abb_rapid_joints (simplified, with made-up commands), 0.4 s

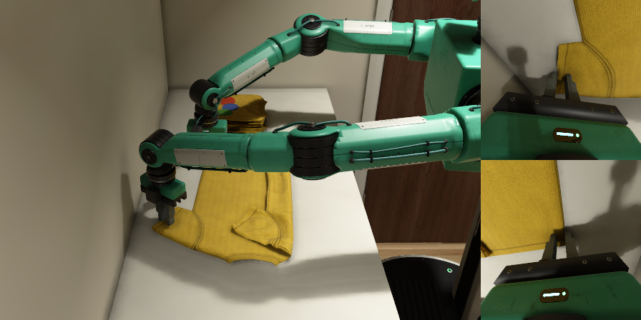R joints 93 3 -115 49 -71 73 -51, 752 -31 14, 0 0 -100, 100 6 0, 17. L joints 89 18 -109 38 -75 77 -101, 810 257 14, 0 -1 -100, -87 49 0, 17. Torso joints 554. Base. Camera 492 1264 862, 11 -83 -54, -99 -12 -1
T_ROB_R: MoveAbsJ [92.7,3.4,-115.2,48.7,-70.8,73.2,-51.3], v10, fine, tool0;
T_ROB_R: g_MoveTo 17.2;
T_ROB_L: MoveAbsJ [88.8,17.9,-108.5,37.9,-75.3,77.3,-101.0], v10, fine, tool0;
T_ROB_L: g_MoveTo 17.0;
Set_torso [554.1];
Set_base [0.0,0.0,0.0];

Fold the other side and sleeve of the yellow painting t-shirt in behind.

T_ROB_R: MoveAbsJ [92.3,3.1,-115.2,47.9,-70.7,73.4,-51.8], v10, fine, tool0;
T_ROB_R: g_MoveTo 12.0;
T_ROB_L: MoveAbsJ [88.4,17.6,-108.6,37.3,-75.4,77.2,-101.3], v10, fine, tool0;
T_ROB_L: g_MoveTo 11.4;
Set_base [0.1,-0.2,0.0];
